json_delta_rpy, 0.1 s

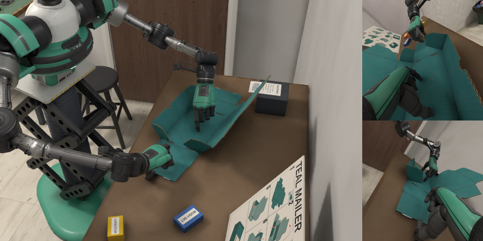R 553 -178 10, 5 34 -94, 15 93 34, 30, tips 17 15 107, 16 78 108, 6 44 74, -10 40 66, -22 39 59. L 565 77 16, 1 -1 -100, -34 94 -1, 54, tips 14 2 124, 14 -90 125, 6 -44 73, -9 -40 65, -21 -39 59. Base. Camera 1011 -870 861, -38 68 -63, 88 47 -2

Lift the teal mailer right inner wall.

{"right": {"position": {"x": 0.3, "y": 0.5, "z": 2.3}, "rotation": {"roll": 1.3, "pitch": 0.0, "yaw": -0.2}, "grip": 0.16}, "left": {"grip": 0.52}}
